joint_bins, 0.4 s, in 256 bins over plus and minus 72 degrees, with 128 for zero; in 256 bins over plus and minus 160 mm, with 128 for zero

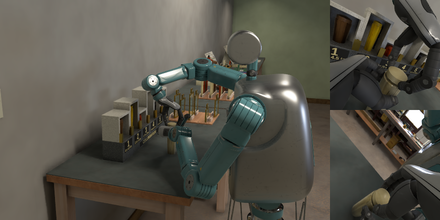R joints 116 27 -112 80 128 -107 -142, 465 -201 141, 1 0 -100, -98 -20 -1, 35, tips 14 21 124, 21 71 125, 4 72 125. L joints 36 0 -54 103 8 -45 89, 466 -195 98, 0 -92 -38, -100 0 0, 38, tips 15 -19 124, 22 -72 126, 4 -72 125. Torso joints 236. Base. Camera -9 1319 612, 31 -92 -25, -95 -32 1

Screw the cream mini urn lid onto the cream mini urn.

131 147 124 136 147 159 181 55 128 128 128 128 128 128 128 128 128 128 128 128 128 128 128 128 61 128 128 128 128 128 128 128 128 128 128 128 128 128
